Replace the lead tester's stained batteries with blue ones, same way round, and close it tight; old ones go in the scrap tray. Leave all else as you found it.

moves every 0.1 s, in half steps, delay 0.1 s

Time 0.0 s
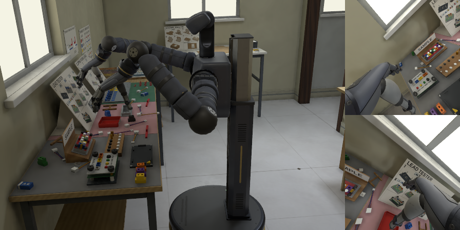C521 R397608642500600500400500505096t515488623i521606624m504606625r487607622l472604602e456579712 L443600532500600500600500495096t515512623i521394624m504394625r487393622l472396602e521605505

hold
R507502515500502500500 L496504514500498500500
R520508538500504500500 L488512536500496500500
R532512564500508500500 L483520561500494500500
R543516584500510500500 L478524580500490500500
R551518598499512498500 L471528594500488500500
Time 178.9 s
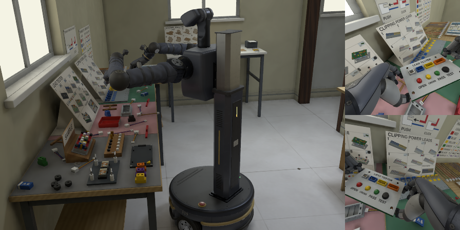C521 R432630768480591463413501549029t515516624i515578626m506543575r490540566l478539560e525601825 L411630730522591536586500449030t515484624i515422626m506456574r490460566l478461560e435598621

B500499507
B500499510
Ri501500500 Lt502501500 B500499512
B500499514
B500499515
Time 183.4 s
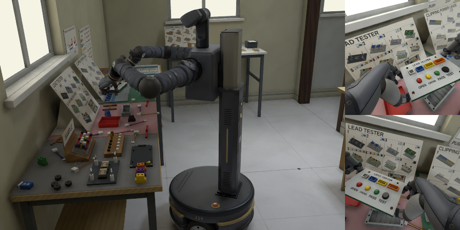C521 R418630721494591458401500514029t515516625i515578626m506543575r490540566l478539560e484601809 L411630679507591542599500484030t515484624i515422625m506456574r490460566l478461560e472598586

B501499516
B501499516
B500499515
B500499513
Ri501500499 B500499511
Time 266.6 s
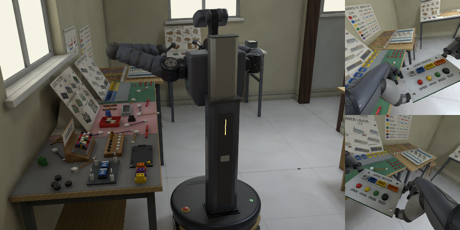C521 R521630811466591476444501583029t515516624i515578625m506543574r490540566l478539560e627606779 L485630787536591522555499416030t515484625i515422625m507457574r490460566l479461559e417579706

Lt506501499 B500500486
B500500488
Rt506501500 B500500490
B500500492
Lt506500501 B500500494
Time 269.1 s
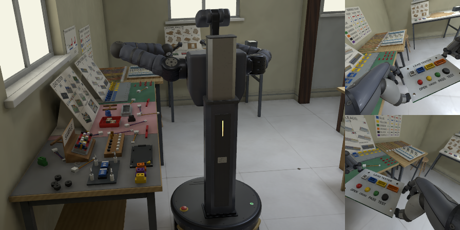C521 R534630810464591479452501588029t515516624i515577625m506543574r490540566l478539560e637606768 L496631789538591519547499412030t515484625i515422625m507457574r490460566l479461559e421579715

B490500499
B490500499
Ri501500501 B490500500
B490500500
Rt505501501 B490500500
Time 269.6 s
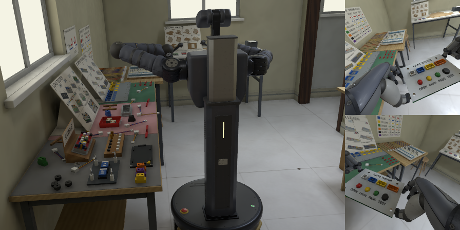C521 R535630805464591479452501588029t515516624i515577625m506543574r490540566l478539560e637606762 L497630784538591519547499412030t515484624i515422625m507457574r490460566l479461559e422579710

Lt505500501 B491500500
B492500500
B493500500
Ri502500500 B494500500
Ri502500499 B496500500
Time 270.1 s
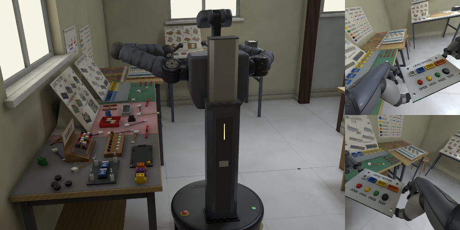C521 R535630800464591479452501588029t514516625i515578626m506543574r490540566l478539560e637606758 L497630779538591519547499412030t515484625i515422625m507457574r490460566l479461559e422579705

Rt505500499 B498500500
Lt504501500
B499500500
Ri501499500 B498500500
B497500500
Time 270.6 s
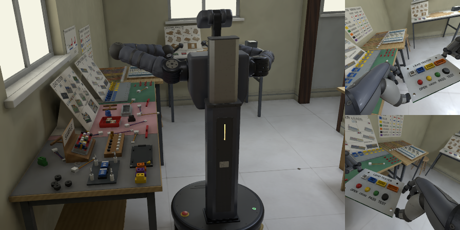C521 R535630799464591479452501588029t515516624i515578625m506543574r490540566l478539560e638606756 L497631778538591519547499412030t515484624i515422625m507457574r490460566l479461559e422579704

B496500500
B494500500
Lt504500500 B493500500
Rt505500501 B492500500
Ri500500501 Li501500501 B492500500
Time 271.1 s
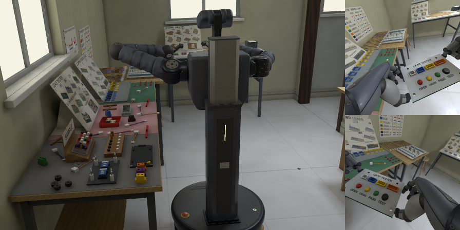C521 R536630796464591479452501588029t515516624i515578625m506543574r490540566l478539560e638606754 L497630775538591519547499412030t515484624i515422625m507457574r490460566l479461559e422579701

B491500500
B490500500
B490500500
B490500500
B489500500
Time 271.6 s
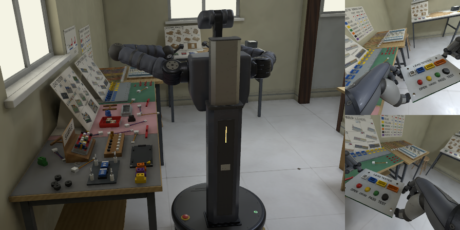C521 R536630791464591479452501588029t515516625i515578626m506543574r490540566l478539560e638606749 L498630770538591519547499412030t514484624i515422626m507457574r490460566l479461559e423579696

Li501501499 B490500500
B490500500
B491500500
Lt505501501i501500500 B492500500
Ri501500500 B492500500
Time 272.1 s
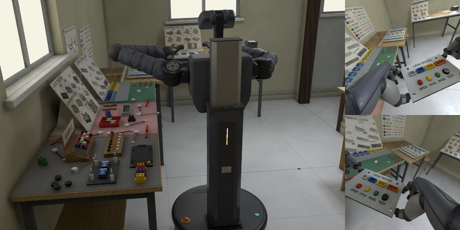C521 R536630785464591479452501588029t515516625i515578626m506543574r490540566l478539560e639606743 L498630765538591519547499412030t514484624i515423625m507457574r490460566l479461559e423579691

Rt505501500 B493500500
Ri502500499 B495500500
Lt505500500 B496500500
B497500500
hold
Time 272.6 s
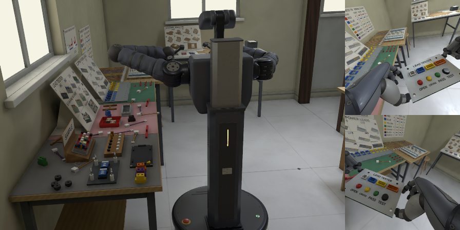C521 R537630782464591479452501588029t514516625i515578625m506543574r490540566l478539560e639606740 L498630761538591519547499412030t514484625i515423625m507457574r490460566l479461559e423579687

Li501499501
Ri501499501 B498500500
Lt505500500 B497500500
Rt504500500 B496500500
Rt504500499i500499500 Li501500500 B494500500
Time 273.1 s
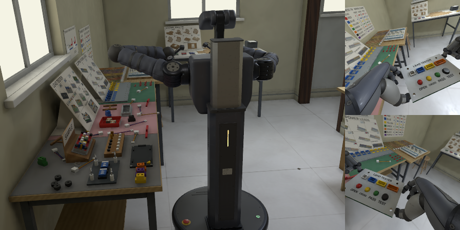C521 R537630781464591479452501588029t515516625i515578625m506543574r490540566l478539560e639606739 L498631761538591519547499412030t515484625i515422626m507457574r490460566l479461559e423579686

B493500500
Lt504501500 B492500500
Rt505500500 B491500500
B490500500
Ri501500500 B490500500
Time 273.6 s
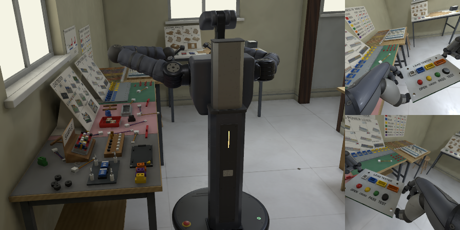C521 R537630777464591479452501588029t514516623i515577625m506543574r490540566l478539560e639606735 L499630757538591519547499412030t514484624i515422626m507457574r490460566l479461559e424579682

Rt505500501 B490500500
B490500500
Rt505501501 Li501500499 B490500500
B490500500
B491500500
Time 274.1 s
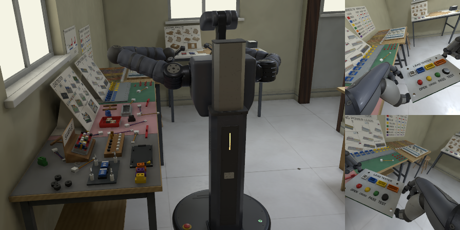C521 R537630772464591479452501588029t514516624i515577625m506543574r490540566l478539560e640606729 L499630751538591519547499412030t514484624i515423625m507457574r490460566l479461559e424579677

B493500500
Ri502500500 B494500500
Li501499501 B494500500
Lt505500500 B496500500
Ri501500501 B498500500
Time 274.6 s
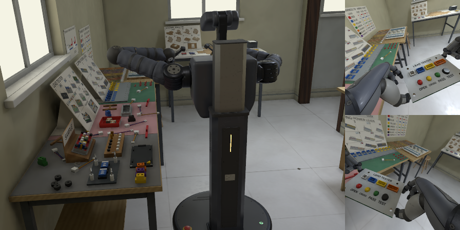C521 R538630768464591479452501588029t514516624i515578625m506543574r490540566l478539560e640606725 L499630747538591519547499412030t514484624i515423625m507457574r490460566l479461559e424579673

hold
Lt505501500 B499500500
B498500500
Ri501499500 B496500500
B495500500
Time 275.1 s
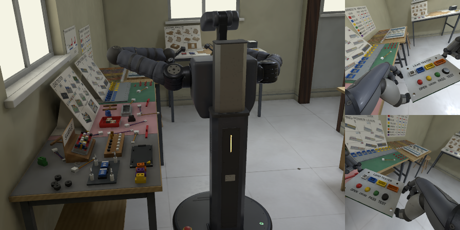C521 R538630767464591479452501588029t514516624i515578626m506543574r490540566l478539560e640606725 L499631746538591519547499412030t515484624i515422625m507457574r490460566l479461559e424579672

Li502500500 B493500500
Rt505500500 B492500500
Ri501499499 Li501500500 B491500500
B491500500
B490500500
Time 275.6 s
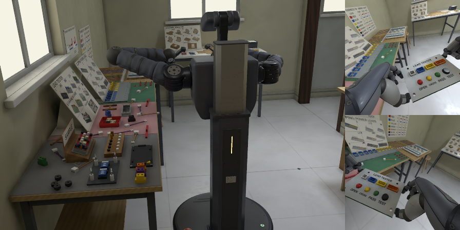C521 R538630763464591479452501588029t514516624i515577626m506543574r490540566l478539560e640606721 L500630742538591519547499412030t515484624i515422625m507457574r490460566l479461559e425579668

Ri501500500 B490500500
B490500500
Rt506500500 B490500500
Lt505501501 B490500500
B491500500
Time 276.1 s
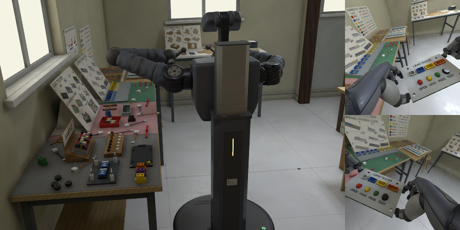C521 R539630757464591479452501588029t514516624i515577625m506543574r490540566l478539560e641606715 L500630737538591519547499412030t515484624i515422625m507457574r490460566l479461559e425579663

B492500500
Ri501500501 B493500500
B494500500
B496500500
Li501500501 B497500500
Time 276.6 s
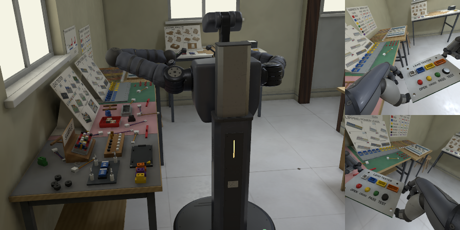C521 R539630754464591479452501588029t515516624i515578625m506543574r490540566l478539560e641606711 L500630733538591519547499412030t515484625i515422625m507457574r490460566l479461559e425579658

hold
hold
Li501500500 B499500500
B497500500
Lt505500500 B495500500
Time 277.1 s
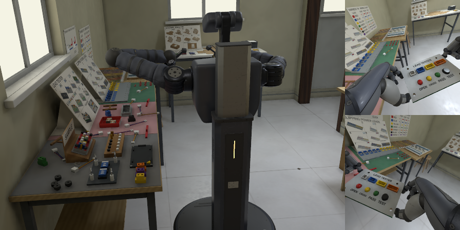C521 R539630752464591479452501588029t515516624i515578626m506543574r490540566l478539560e641606710 L500631732538591519547499412030t515484625i515423626m507457574r490460566l479461559e426579657

Ri501500500 B494500500
B493500500
B492500500
Li501500499 B491500500
B490500500
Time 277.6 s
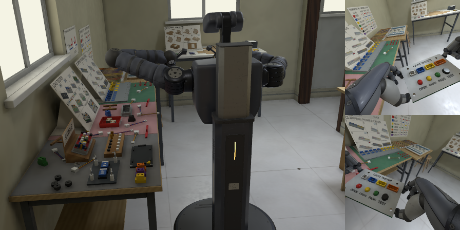C521 R539630749464591479452501588029t515516624i515578626m506543574r490540566l478539560e641606707 L501631728538591519547499412030t515484625i515422626m507457574r490460566l479461559e426579654

Rt505500501i500500499 Lt505501499 B490500500
Li501499500 B490500500
B490500500
B490500500
Lt505500501 B490500500
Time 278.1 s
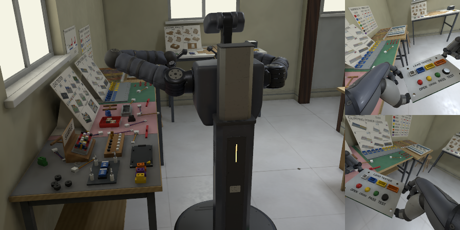C521 R540630743464591479452501588030t514515625i515577625m506543574r490540566l478539560e642606701 L501630723538591519547499412030t515484623i515422625m507457574r490460566l479461559e426579649

Ri501501501 B491500500
Li501500501 B493500500
Rt506501500 B494500500
Li501500501 B495500500
Rt506501499i502500500 B496500500
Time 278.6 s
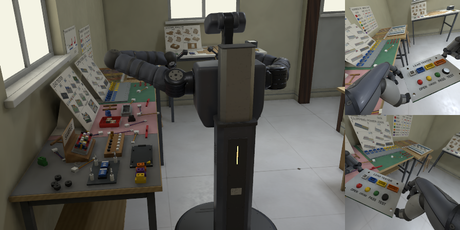C521 R540630739464591479452501588029t514516625i515578625m506543574r490540566l478539560e642606697 L502630718538591519547499412030t515484624i515422625m507457574r490460566l479461559e427579644

hold
Lt505501501
Rt505500500i501499500 B499500500
Li501500500 B497500500
B496500500
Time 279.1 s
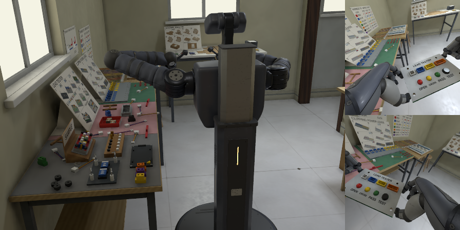C521 R540630738464591479452501588029t515517624i515578625m506543574r490540566l478539560e642606695 L502630717538591519547499412030t515484625i515422626m507457574r490460566l479461559e427579643

Lt505501500 B495500500
Rt505500500 B493500500
B492500500
Rt505499501 B491500500
B491500500
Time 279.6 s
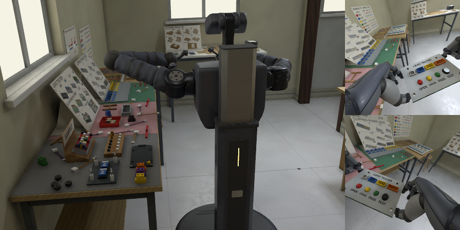C521 R540630735464591479452501588029t515516624i515578625m506543574r490540566l478539560e642606692 L502631714538591519547499412030t515484625i515422626m507457574r490460566l479461559e427579640

B490500500
Li501499500 B490500500
Rt505500500 Li501499499 B490500500
B490500500
Lt505500500 B490500500
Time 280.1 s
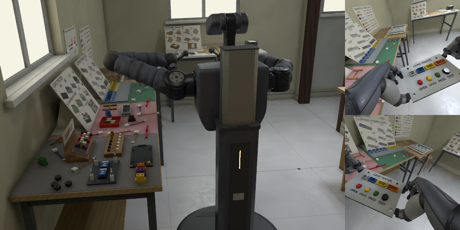C521 R541630729464591479452501588030t515516625i515577625m506543574r490540566l478539560e643606687 L502630708538591519547499412030t515484625i515423625m507457574r490460566l479461559e427579634

B491500500
Rt505501500 B492500500
Lt505501500 B494500500
Li501499501 B495500500
B496500500
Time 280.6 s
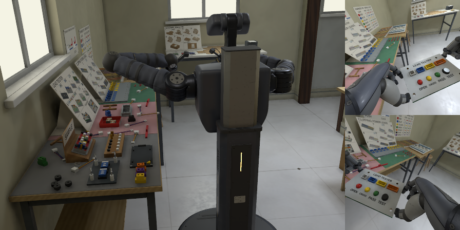C521 R541630725464591479452501588029t515516624i515577625m506543574r490540566l478539560e643606682 L503630704538591519547499412030t515484624i515422625m507457574r490460566l479461559e428579630

B497500500
hold
Ri500500501 B500500501
Li501500501 B500500503
B500500506
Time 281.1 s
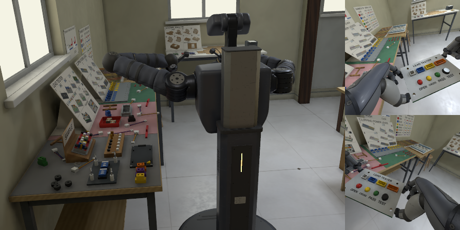C521 R541630723464591479452501588029t515516624i515578626m506543574r490540566l478539560e643606681 L503630702538591519547499412030t515484624i515422625m507457574r490460566l479461559e428579628

B500500510
B500500512
Ri501500499 Li501500499 B500500513
B500500514
Rt505500500 B500500516
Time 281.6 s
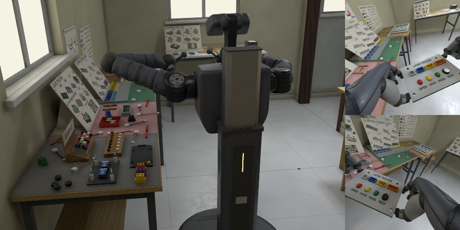C521 R536630723465591478449501586029t514516624i515578626m506543574r490540566l478539560e640606684 L498630700537591520550499413030t515484624i515422626m507457574r490460566l479461559e426579624

B500500517
B500500517
B500500516
B500500516
B500500515
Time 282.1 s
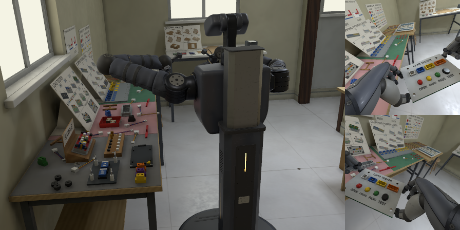C521 R527630721466591476443501582029t514516624i515578625m506543574r490540566l478539560e633606689 L491630697536591523555499417030t515484624i515422625m507457574r490460566l479461559e424579615

B500500513
Rt506500501 B500500511
B500500509
Ri502500501 B500500507
Li500500501
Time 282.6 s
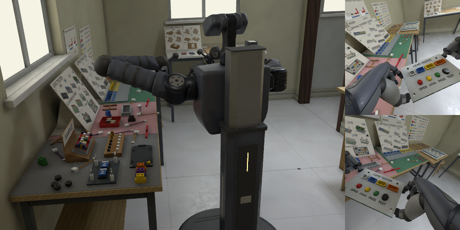C521 R521630719467591474440501580029t514516625i515578625m506543574r490540566l478539560e628606692 L486630693534591524559499419030t515484624i515422625m507457574r490460566l479461559e422579609

B500500501
Ri501500500 B500500501
Rt505500500 B500500502
B500500503
B500500505
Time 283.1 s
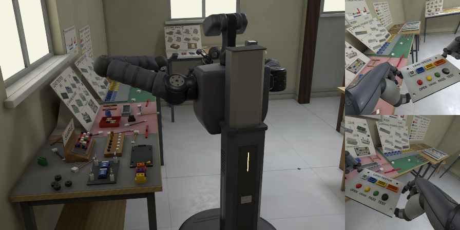C521 R520630719467591474439501579029t515516625i515578626m506543574r490540566l478539560e627606693 L485630693534591525560499420030t515484624i514423626m507457574r490460566l479461559e422579608

B500500506
Rt505500500 Li501499499 B500500507
Lt505500500 B500500508
B500500510
Rt505500500 B500500511
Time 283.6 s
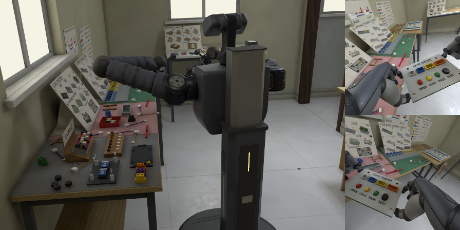C521 R516630718468591473437501578029t515516625i515578626m506543574r490540566l478539560e624606695 L482630691534591525562499421030t515484624i515423625m507457574r490460566l479461559e422579605

Rt505500499 Li502499500 B500500512
Ri500499499 B500500513
Li502499501 B500500514
B500500514
Lt505501501i501500501 B500500515
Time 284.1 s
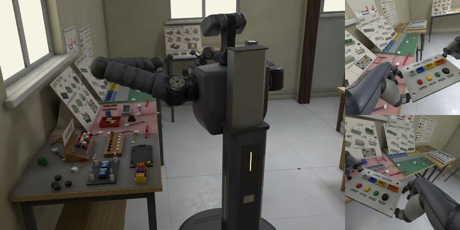C521 R510630716469591472433501575029t515516624i515577625m506543574r490540566l478539560e619606698 L477630687532591527565499424030t515484624i515422625m507457574r490460566l479461559e421579598

Rt505500501i501500501 B500500516
B500500516
Ri501501501 B500500516
B500500517
B500500518
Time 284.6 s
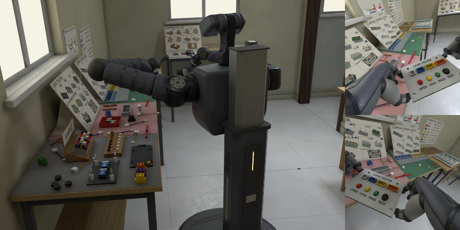C521 R503630713471591470430501571030t515515624i515577625m506543574r490540566l478539560e612606701 L472630683531591529569499428030t515484625i515422626m507457574r490460566l479461559e420579590

Lt505501500 B500500518
Rt505501500 Li500500499 B500500518
B500500517
B500500517
Li501500500 B500500517
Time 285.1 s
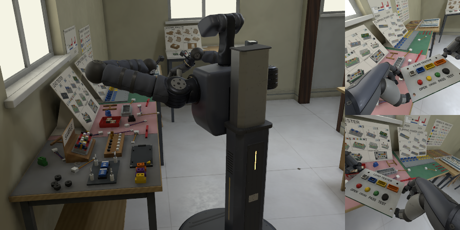C521 R494630709473591468425501566029t515516624i515578626m506543574r490540566l478539560e604606705 L465630677529591531574499433030t515484625i515422625m507457574r490460566l479461559e420579581

B500500517
Li501500501 B500500517
Rt505500501 B500500516
B500500516
B500500515
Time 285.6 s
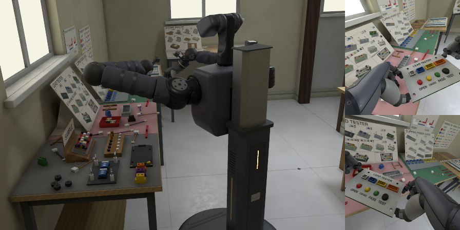C521 R485630704475591466420501560029t514516624i515578626m506543574r490540566l478539560e596606707 L459630670527591533579499438030t515484625i515422625m507457574r490460566l479461559e420579572

Ri501500499 B500500514
B500500513
Ri501500500 B500500512
B500500511
Rt505500499 B500500510
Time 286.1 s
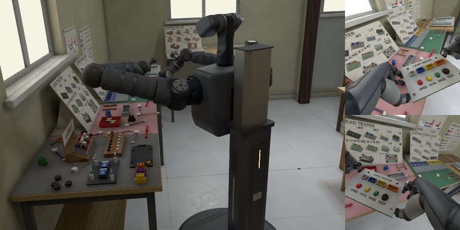C521 R479630700477591465417501556029t514516625i515578625m506543574r490540566l478539560e589606709 L454630665525591534582499442030t514484625i515423626m507457574r490460566l479461559e421579565

Lt505500500 B500500509
Li501499500 B500500508
Ri501499500 B500500507
B500500506
Rt505500501 B500500504
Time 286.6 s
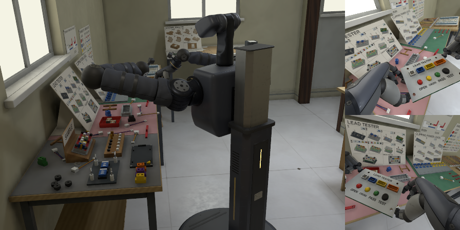C521 R475630698478591464415501553029t514516624i515578625m506543574r490540566l478539560e585606710 L452630661524591535584499445030t515484624i515422625m507457574r490460566l479461559e422579560

Lt505501500 B500500502
hold
B500500501
Rt506500500
B500500503
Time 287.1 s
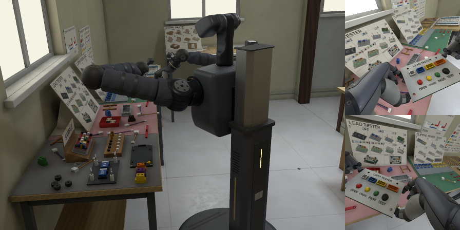C521 R474630697479591464415501553029t514516625i515577625m506543574r490540566l478539560e584606710 L451630660523591535584499446030t515484624i515422625m507457574r490460566l479461559e422579559

B500500504
B500500505
B500500506
B500500508
B500500510
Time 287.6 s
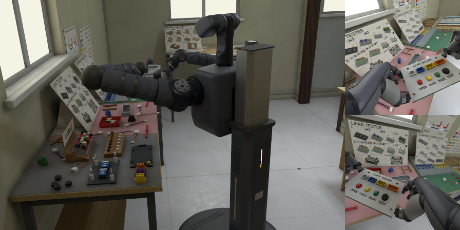C521 R473630696479591464414501552029t515516624i515577625m506543574r490540566l478539560e582606711 L450630659523591535585499447030t515484624i515422625m507457574r490460566l479461559e422579557

B500500511
B500500511
B500500512
Ri501500500 B500500513
Ri501500501 B500500514
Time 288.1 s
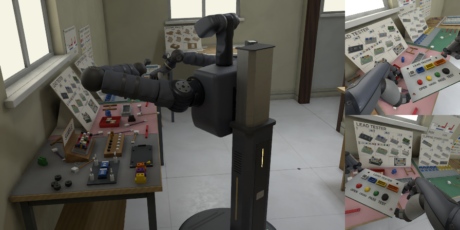C521 R468630692481591463412501548029t515516624i515577625m506543574r490540566l478539560e577606712 L447630654521591536587499451030t515484624i515422625m507457574r490460566l479461559e424579551

B500500515
B500500515
B500500516
B500500517
Li502500500 B500500517
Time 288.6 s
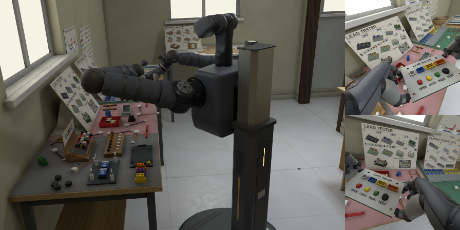C521 R462630687483591462410501543029t515516624i515578626m506543574r490540566l478539560e569606713 L443630648519591537590499456030t515484624i515422625m507457574r490460566l479461559e426579544

B500500517
Ri501500499 B500500517
Lt505501501 B500500518
B500500518
B500500518
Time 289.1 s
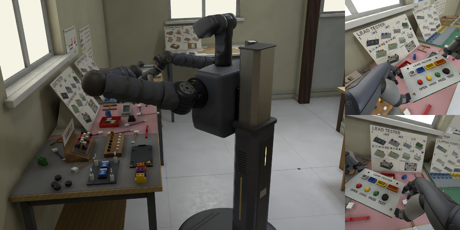C521 R455630680485591461407501537029t515516624i515577625m506543574r490540566l478539560e561606713 L439630640517591539593499462030t515484624i516422625m507457574r490460566l479461559e429579535

B500500517
B500500517
Lt505500500i500499500 B500500517
B500500516
Ri501501501 B500500515
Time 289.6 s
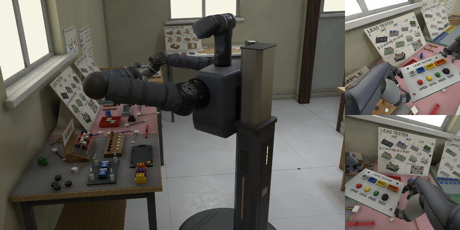C521 R449630673488591460405501530029t515516624i515577625m506543574r490540566l478539560e552606713 L435630632514591540595499468030t515484625i515422625m507457574r490460566l479461559e432579526

B500500515
Li501500500 B500500515
Lt505501500 B500500514
B500500512
Ri501500500 B500500511
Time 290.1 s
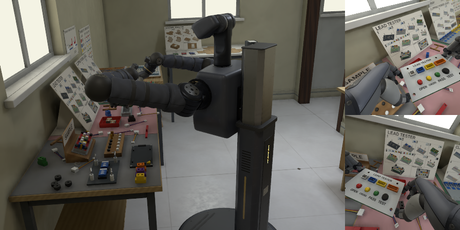C521 R444630667490591459403501525029t515516624i515578626m506543574r490540566l478539560e545606712 L433630625512591540596499474030t515484625i515422625m507457574r490460566l479461559e435579519

B500500510
B500500509
B500500508
B500500507
B500500506
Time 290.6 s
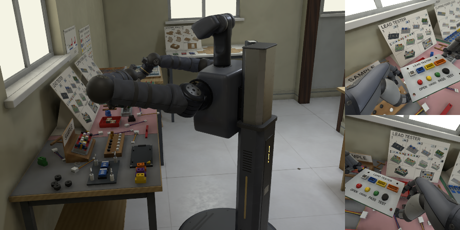C521 R441630663492591459402501521029t515516624i515578626m506543574r490540566l478539560e540606712 L431630620510591541597499477030t515484624i515422625m507457574r490460566l479461559e438579515

Li501499501 B500500504
B500500503
hold
hold
Rt505500501i501500500 Li501500500 B500500501
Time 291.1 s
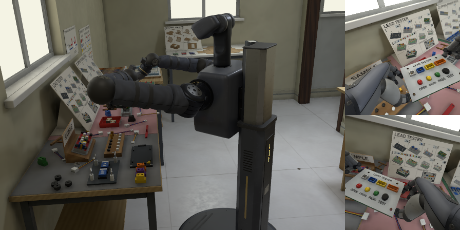C521 R440630661492591459402501520029t515516624i515578626m506543574r490540566l478539560e538606712 L431630618510591541598499479030t515484624i515422626m507457574r490460566l479461559e439579513

Ri501500499 B500500502
B500500504
B500500506
B500500507
B500500508
